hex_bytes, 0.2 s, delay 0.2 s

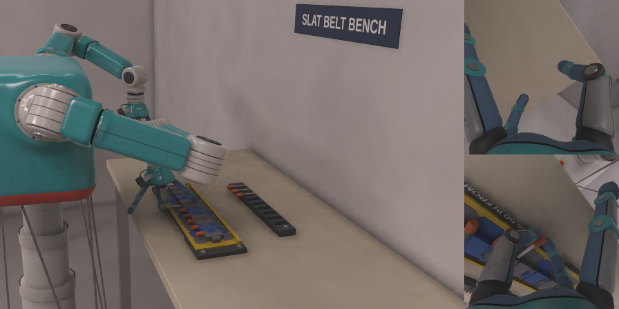R -176 561 1352, 7 100 3, -35 0 94, 6, tips 0 -10 123, 87 0 116, 0 9 123, -92 0 112. L -316 480 1776, 1 100 0, -93 1 -36, 62, tips 0 37 123, 97 0 108, 0 -38 123, -96 0 108. Base. Camera 586, 1 29 96, 100 -3 0

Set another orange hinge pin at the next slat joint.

7BB8097FF800800800FFF800800800800800800800800800800800800800800800800800800828800800800800800800800800800800800800800800800
